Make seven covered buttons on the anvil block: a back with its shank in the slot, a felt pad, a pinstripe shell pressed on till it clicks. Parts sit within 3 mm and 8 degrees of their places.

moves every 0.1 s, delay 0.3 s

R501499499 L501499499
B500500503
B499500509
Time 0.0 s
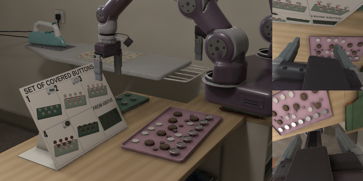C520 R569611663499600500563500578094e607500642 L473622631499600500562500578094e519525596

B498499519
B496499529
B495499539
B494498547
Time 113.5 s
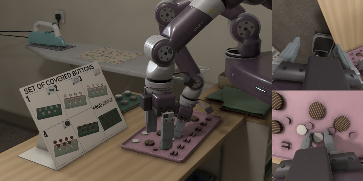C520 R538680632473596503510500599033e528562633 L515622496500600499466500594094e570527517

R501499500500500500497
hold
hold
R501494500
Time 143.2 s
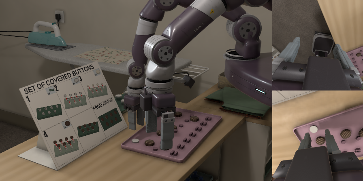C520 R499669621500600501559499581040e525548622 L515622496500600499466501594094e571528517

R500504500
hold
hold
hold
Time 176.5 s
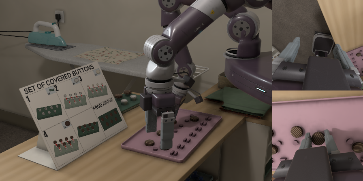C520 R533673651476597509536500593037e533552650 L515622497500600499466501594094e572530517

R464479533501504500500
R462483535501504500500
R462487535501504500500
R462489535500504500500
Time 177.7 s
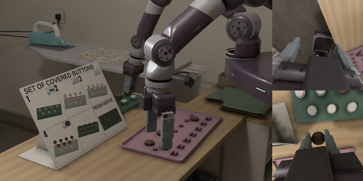C520 R489654691479597512551500586037e536541662 L515622497500600499466501594094e571529517

R466506531501504501500
R473509526501503501500
R480512519501503502500
R488513511
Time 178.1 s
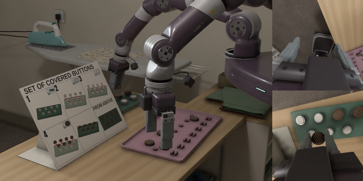C520 R473655706480597514556500583037e531555667 L515622497500600499466501594094e571529517

R496512504501501501500
R500510500
R501506499
R501502499
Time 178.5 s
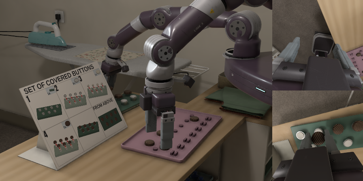C520 R466660714479597514558500581037e529573670 L515622497500600499466501594094e571529517

hold
R502499499
R502499499
hold
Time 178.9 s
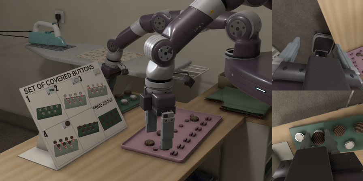C520 R465663714479597515559500581037e529577670 L515622497500600499466501594094e571529517

hold
hold
R502498499
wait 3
R502505499
R502513499
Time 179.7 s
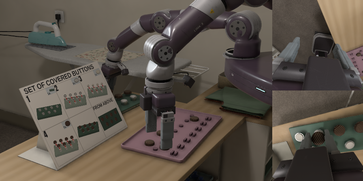C520 R466663714479597515559500581037e529576670 L515622497500600499466501594094e571529517

R502517499
R501515499
R501512499
R502508499
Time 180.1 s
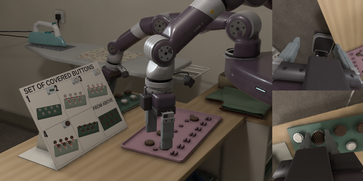C520 R466667714479597515559500581037e529579670 L515622497500600499466501594094e571529517

R501505499
R502505499
R501503500
R502502500e500504500
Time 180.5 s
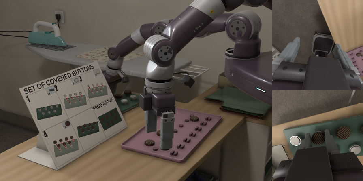C520 R466672714479597515559500581037e529586670 L515622497500600499466501594094e571529517

Re499501500
R502500499
hold
hold
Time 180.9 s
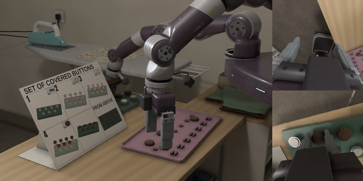C520 R466673714479597515559500581037e530589669 L515622497500600499466501594094e571529517

R501502499
R501503499
R501505499
R502506499
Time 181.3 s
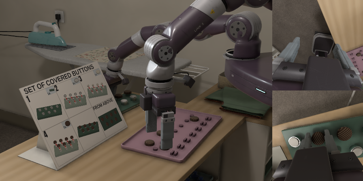C520 R466673714479597515559500581037e530589670 L515622497500600499466501594094e571529517

hold
hold
R502502499
R502499499499500500514
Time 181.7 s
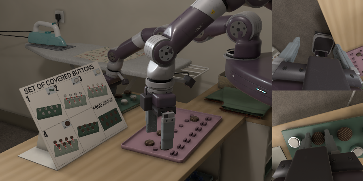C520 R466674714479597515559500581037e530591669 L516622496500600499466500594094e571529517

hold
R502498499
hold
R502495499
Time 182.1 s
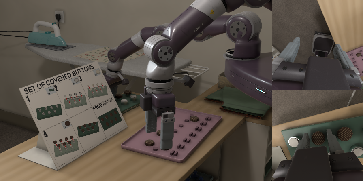C520 R466674714479597515559500581051e530590669 L515622497500600499466501594094e571529517

R501487499
R502478498
R510476491501498500500
R521478482500496500500
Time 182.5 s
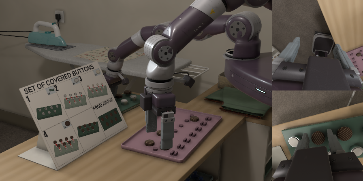C520 R466673714479597515559500581051e530589670 L515622497500600499466501594094e571529517

R531482472500495500500
R537487466500494500500
R538491462500493500500
R538494462500493499500
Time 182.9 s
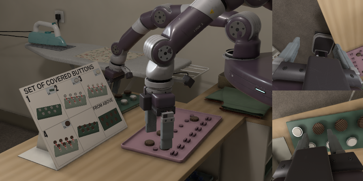C520 R471664709478596515556500583051e529571669 L515622497500600499466501594094e571529517

R537496461501493499500
R536497460501492499500
R535498459500493499500
R534499458500493499500
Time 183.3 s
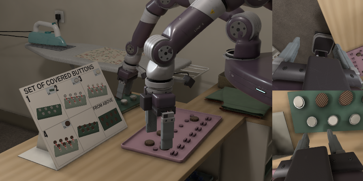C520 R486661693476596514548499588051e533552665 L515622497500600499466501594094e571529517

R532500457500493500500
R531501456500493500500
R530502455499493500500
R530503454498493500500
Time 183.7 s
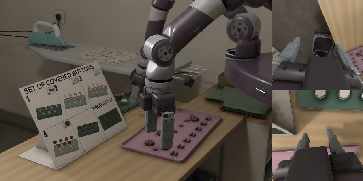C520 R502661674475596513537497593051e536541656 L515622497500600499466501594094e571529517

R529505454498492501500
R527506454498492501500
R524508458498493501500
R521511463498493500500
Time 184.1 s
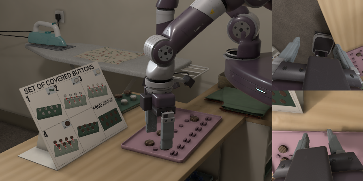C520 R512662657473596510529498596051e536539649 L515622497500600499466501594094e571529517

R516514471499494500500
R511516479499495500500
R506515489
R503512496
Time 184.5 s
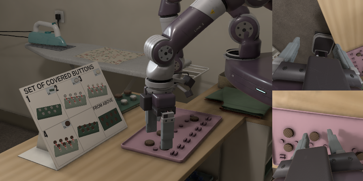C520 R521666640472596506519500598051e534542638 L515622496500600499466501594094e571529517

R501508500
R501504500
hold
hold
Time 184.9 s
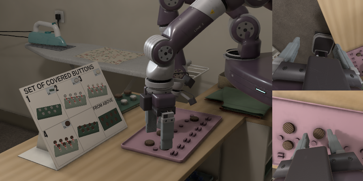C520 R523672636472596504516500599051e532549634 L515622496500600499466501594094e571529517

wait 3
R500500501
hold
R501500501
hold
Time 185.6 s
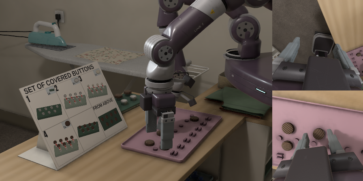C520 R523673636472596504515500599051e531550634 L515622496500600499466501594094e571529517

hold
R501509499
R501517499
R501516500
R501510500
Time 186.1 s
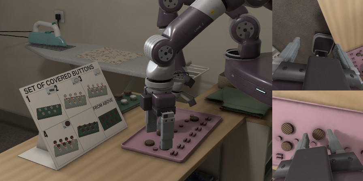C520 R522674636472596504515500599051e531551634 L515622496500600499466500594094e571529517

R502505500
R501502500
hold
R501500500
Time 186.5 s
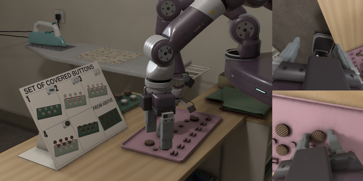C520 R522680636472596504515500599051e530557634 L515622496500600499466501594094e571529517

R501500500500500501476
hold
hold
R501499500
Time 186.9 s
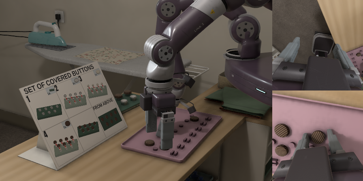C520 R522681636471596504515500599051e530558634 L515622496500600499466501594094e571529517

R501497500
R501488500
R500478501
R497470506
R493467513
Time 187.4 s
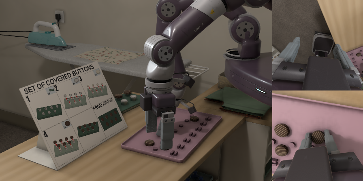C520 R522680636471596504515500599037e530558634 L515622496500600499466501594094e571529517

R487468525501501499500
R481471536502502499500
R475476542503502499500
R472480545504502499500
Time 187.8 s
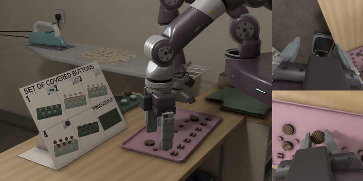C520 R521669639471595504515501599037e533546637 L515622496500600500466500594094e571529517

R470485544504502499500
R468488543504503499500
R466490542
R463491540502502500500
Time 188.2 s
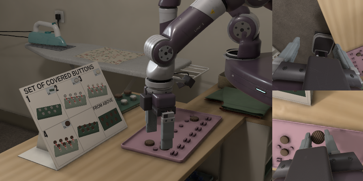C520 R511658658473596508518497598037e538536649 L515622497500600499466500594094e571529517

R461494538
R460495537501502501500
R458497534500502501500
R456498531499501501500
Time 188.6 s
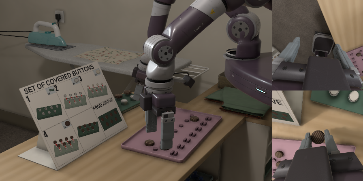C520 R498655672474596512521493598037e537537654 L515622497500600499466500594094e571529517

R454500527498501502500
R454502524497501503500
R456505520497501503500
R460507516498501502500
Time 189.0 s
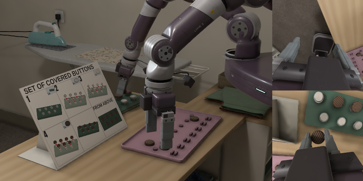C520 R480654687475596512523494597037e532545660 L515622497500600499466501594094e571529517

R469510511499501502500
R478512507499501502500
R489512503
R497511501
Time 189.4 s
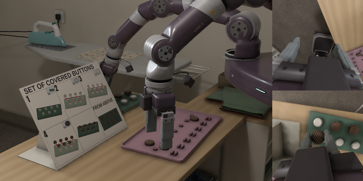C520 R460657697473596508525499597037e526567664 L515622497500600499466501594094e571529517

R501507500
R502504499
hold
hold
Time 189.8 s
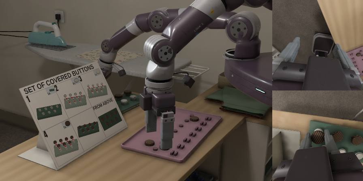C520 R456661699472596507525500597037e525575664 L515622497500600499466501594094e571529517

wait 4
R501498499
hold
R502498499
R502498499
R502499499
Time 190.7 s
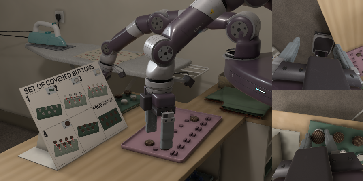C520 R456663698472596507525500597037e525576664 L515622497500600499466501594094e571529517

R502505499
R502512500
R502516500
R502516500
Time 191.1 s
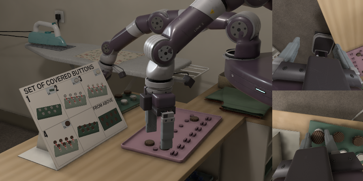C520 R456663698472596507525500597037e525576664 L515622497500600499466501594094e571529517

R502512499
R501508499
R501505499
R501505499
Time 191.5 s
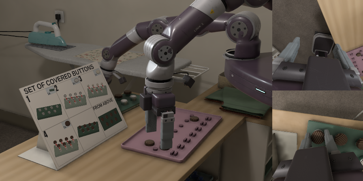C520 R456670698472596507525500597037e526582664 L515622497500600499466501594094e571529517

R502504500
R502502499
R502500499
R502500499
